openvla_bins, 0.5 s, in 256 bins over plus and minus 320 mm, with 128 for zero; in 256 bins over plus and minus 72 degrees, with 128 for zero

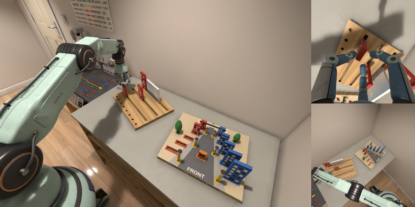R -222 -148 990, 3 74 67, 84 -38 39, 37, tips 0 -27 147, 23 14 146, -23 13 147. Base. Camera 683, -3 -74 -67

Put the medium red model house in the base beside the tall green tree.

128 136 135 128 128 128 68 128 128 128 128 128 128 128 128 128 128 128 128
